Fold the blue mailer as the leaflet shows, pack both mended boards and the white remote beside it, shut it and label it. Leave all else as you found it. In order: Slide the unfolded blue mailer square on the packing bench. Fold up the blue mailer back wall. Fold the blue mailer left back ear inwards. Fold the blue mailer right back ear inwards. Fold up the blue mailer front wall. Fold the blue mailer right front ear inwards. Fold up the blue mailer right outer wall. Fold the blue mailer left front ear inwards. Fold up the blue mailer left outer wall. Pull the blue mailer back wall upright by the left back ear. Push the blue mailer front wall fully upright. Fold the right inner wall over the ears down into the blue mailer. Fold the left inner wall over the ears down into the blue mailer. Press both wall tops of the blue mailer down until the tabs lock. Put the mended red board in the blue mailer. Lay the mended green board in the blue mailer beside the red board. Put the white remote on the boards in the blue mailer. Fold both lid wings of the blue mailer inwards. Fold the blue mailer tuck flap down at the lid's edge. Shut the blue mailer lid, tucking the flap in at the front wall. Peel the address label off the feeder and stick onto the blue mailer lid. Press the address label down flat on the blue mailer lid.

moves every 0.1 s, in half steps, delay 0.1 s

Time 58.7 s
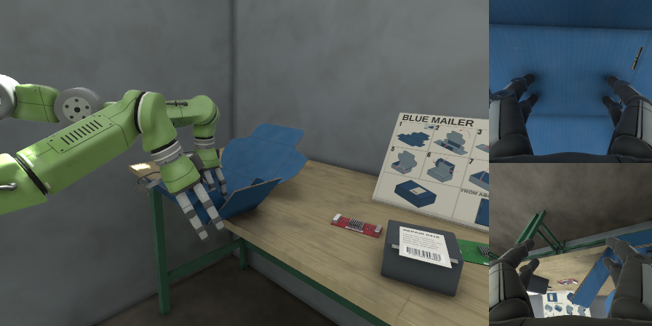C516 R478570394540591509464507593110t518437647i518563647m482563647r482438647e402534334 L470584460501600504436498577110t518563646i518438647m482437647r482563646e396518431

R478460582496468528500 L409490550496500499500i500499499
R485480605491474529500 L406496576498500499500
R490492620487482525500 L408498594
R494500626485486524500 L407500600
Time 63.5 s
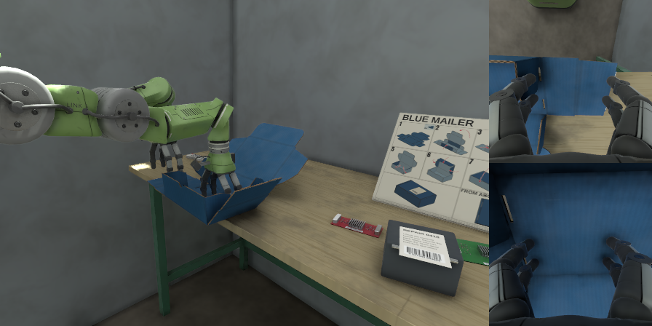C516 R483586453502600503435499576110t519437646i518563647m482563647r482437647e439515388 L435573485501600499436502577109t518563646i518439647m482437646r482563646e375521438

L523530449m500500501
L510532450i500497499
Rr500499500 L498532454m500501500
L492526465
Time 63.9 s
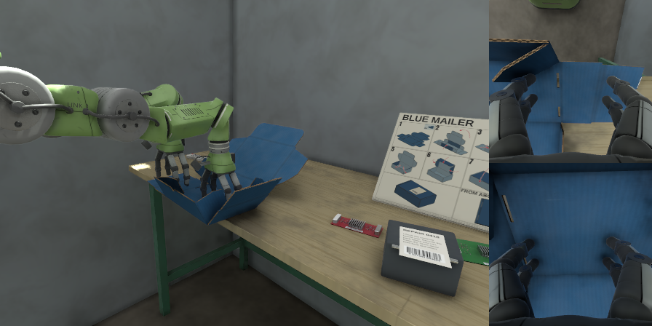C516 R483586453502600502435499576110t519437646i518563647m482563647r482437647e439515388 L441578475500600500436500577109t518563646i518438647m482436647r482563646e377524434

L494514483i500498500
Ri500501500
Rr500501500 L501504498i500497500
hold
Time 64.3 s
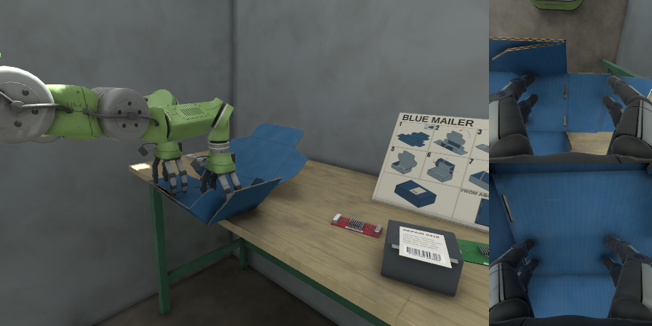C516 R483586453502600502435499576110t519437646i518563647m482563647r482436647e439515388 L440581471500600500436500576110t518563646i518438647m482437647r482563646e374526431

Rt499502501
Ri500501500 L502496507
Ri500501500 L507484522
Ri500501500 L506470543
